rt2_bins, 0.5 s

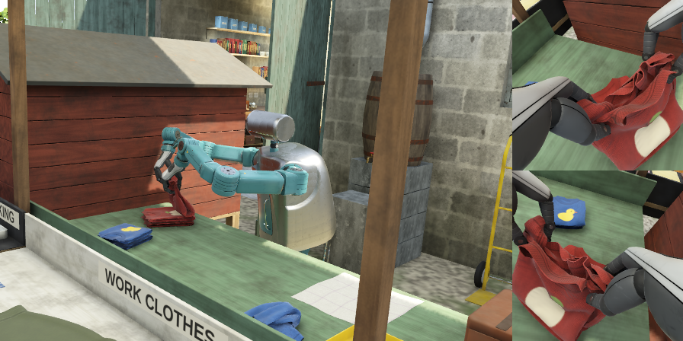R 560 -175 164, -40 27 -88, 90 27 -33, 2, tips 15 40 123, 20 58 125, 4 56 124. L 548 -39 164, -34 -35 -87, -94 8 34, 6, tips 15 -37 124, 21 -58 126, 4 -58 124. Base. Camera 842 2123 718, -28 -94 -20, -96 27 6

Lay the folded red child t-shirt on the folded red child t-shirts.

0 139 129 119 128 140 128 255 128 128 128 128 128 128 128 128 128 139 130 119 128 139 129 255 128 128 128 128 128 128 128 128 128 128 128 128
